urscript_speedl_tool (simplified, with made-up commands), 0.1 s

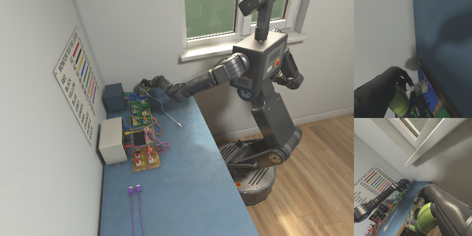R 262 768 1337, -69 9 -72, -72 1 69, 9, tips 18 30 106, 18 64 108, 7 44 74, -10 40 66, -21 39 60. L -346 851 1330, -84 50 -19, 20 -3 -98, 3, tips 16 -34 106, 18 -59 108, 6 -45 63, -10 -44 56, -22 -42 51. Base. Camera 898, -6 65 76, 100 9 0

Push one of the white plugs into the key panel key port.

right: speedl(in_tool([0.000, 0.000, 0.000, 0.00, 0.00, 0.00]), a=5)
right: rq_move(232)
right: set_thumb([0.000, 0.000, 0.000])
right: set_index([0.000, 0.000, 0.000])
right: set_middle([0.000, 0.000, 0.000])
right: set_ring([0.000, 0.000, 0.000])
right: set_little([0.000, 0.000, 0.000])
left: speedl(in_tool([0.000, 0.000, 0.000, 0.00, 0.00, 0.00]), a=5)
left: rq_move(255)
left: set_thumb([0.000, 0.000, 0.000])
left: set_index([0.000, 0.000, 0.000])
left: set_middle([0.000, 0.000, 0.000])
left: set_ring([0.000, 0.000, 0.000])
left: set_little([0.000, 0.000, 0.000])
set_base([0.000, 0.000, 0.00])
